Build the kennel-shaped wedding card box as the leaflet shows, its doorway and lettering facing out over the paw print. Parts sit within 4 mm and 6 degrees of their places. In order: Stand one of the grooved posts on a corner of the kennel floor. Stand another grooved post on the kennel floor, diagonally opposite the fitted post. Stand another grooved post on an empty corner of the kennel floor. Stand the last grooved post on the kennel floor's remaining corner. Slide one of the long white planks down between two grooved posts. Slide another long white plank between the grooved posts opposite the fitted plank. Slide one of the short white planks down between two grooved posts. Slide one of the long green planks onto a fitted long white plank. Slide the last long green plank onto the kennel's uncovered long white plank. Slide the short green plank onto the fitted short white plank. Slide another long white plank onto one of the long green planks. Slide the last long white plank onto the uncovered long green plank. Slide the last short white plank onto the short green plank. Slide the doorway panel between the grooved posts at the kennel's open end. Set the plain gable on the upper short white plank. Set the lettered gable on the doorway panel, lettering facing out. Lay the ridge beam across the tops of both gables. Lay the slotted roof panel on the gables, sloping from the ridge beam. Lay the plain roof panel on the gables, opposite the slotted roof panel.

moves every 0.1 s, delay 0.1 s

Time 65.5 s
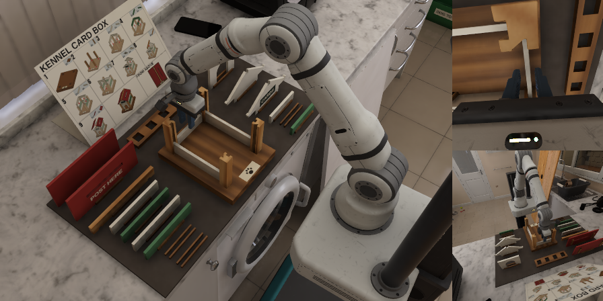C554 R473780478500600501421499561024e535663439

R498455471
R497467460
R496480452
R495494448
R495504447
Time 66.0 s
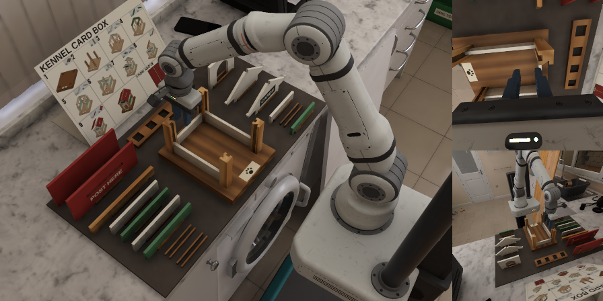C554 R472760461500600501420499561024e544652426

R496512447
R496518448
R496522450
R496525452
R496528453
